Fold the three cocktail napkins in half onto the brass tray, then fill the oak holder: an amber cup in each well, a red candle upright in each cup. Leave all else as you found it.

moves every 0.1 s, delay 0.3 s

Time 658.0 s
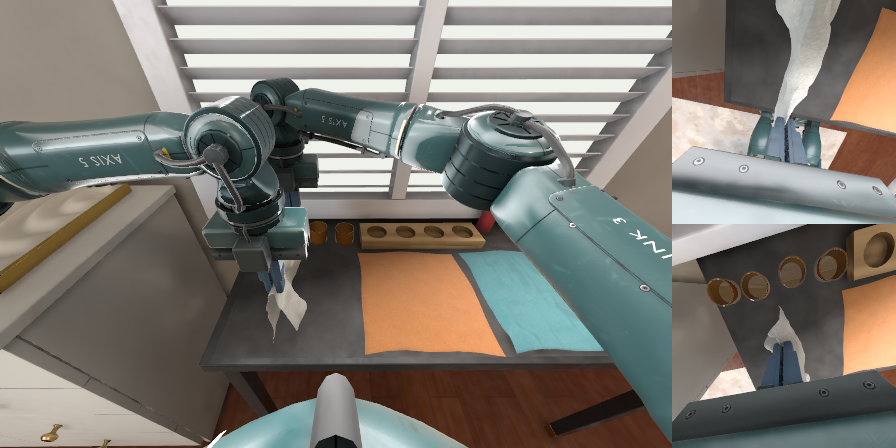C537 R477571348500600500600500500002e542524309 L477571304500600500600500500002e402525300 E500538

R504489506 L505489504
R505487506 L505487505
R505485507 L505485506
R505484508 L505485506
R505484508 L505485506
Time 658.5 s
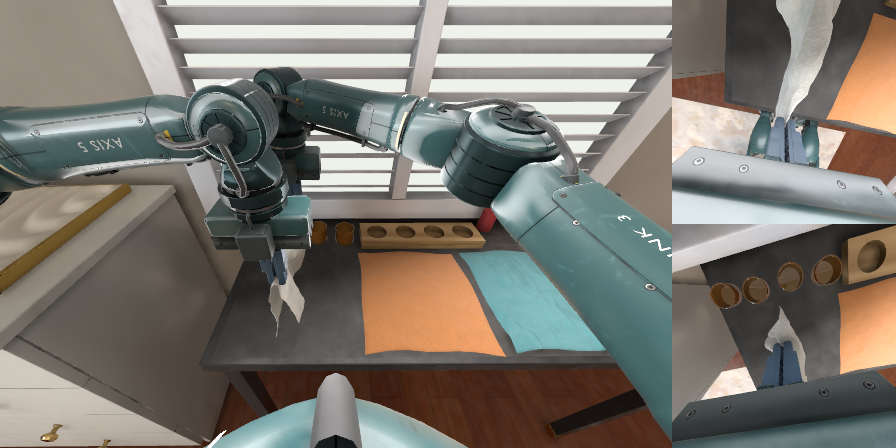C537 R479566350500600500600500500002e541522309 L479566306500600500600500500002e405521301 E500538

R505485507 L506485506
R504486507 L506486505
R504488506 L504488504
R504489506 L503489504
R503492505 L503491503
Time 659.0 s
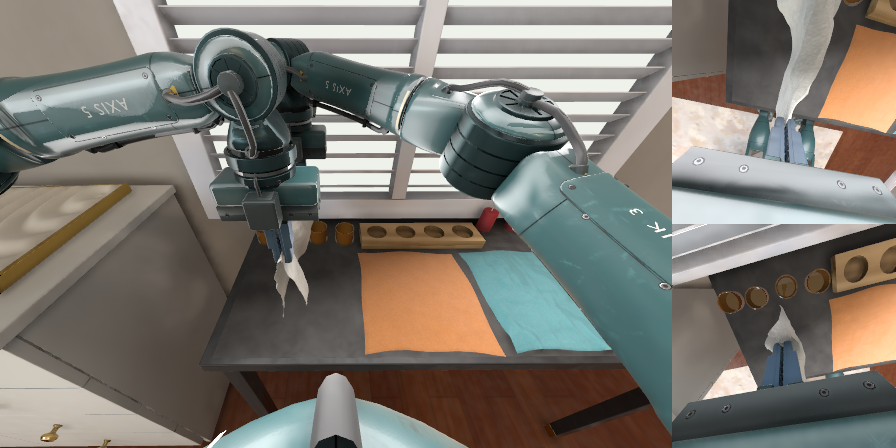C537 R482558354500600500600500500002e539518307 L482558309500600500600500500002e409517302 E500538

R502494503 L503494502
R501497502
hold
hold
hold
